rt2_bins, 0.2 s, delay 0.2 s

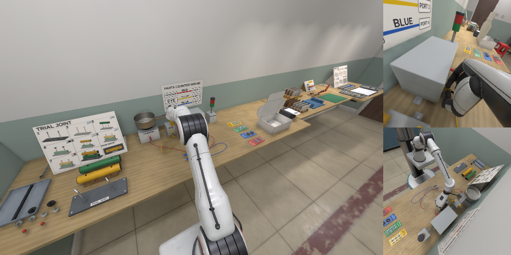R 820 -228 39, 35 -1 -94, -3 -100 0, 0, tips 21 53 154, 26 79 158, 9 64 89, -14 61 79, -31 59 72. Base. Camera 19 118 707, 72 -35 -60, -44 -90 0

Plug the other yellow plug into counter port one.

0 125 128 128 128 128 128 254 128 128 128 128 128 128 128 128 128 128 128 128 128 128 128 128 128 128
